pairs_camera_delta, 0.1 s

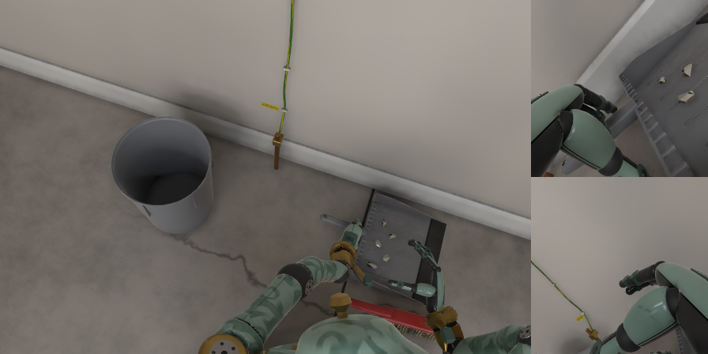R 289 180 1020, -84 -51 19, 55 -78 31, 81, tips 13 -10 103, 18 89 104, 3 90 105. L 234 161 1322, 11 15 98, -34 94 -10, 60, tips 13 10 103, 13 -88 104, 5 -37 62. Camera 1306, 0 -42 -91

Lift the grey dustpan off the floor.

R: position x=+0 y=+0 z=+0 rotation rx=+0.1 ry=+0.0 rz=+0.0 | L: position x=-1 y=+5 z=-2 rotation rx=+0.0 ry=+0.1 rz=+0.0 grip=+1 thumb thumb_x=+0 thumb_y=+0 thumb_z=+0 index index_x=+0 index_y=-1 index_z=+0 middle middle_x=+0 middle_y=+0 middle_z=+0
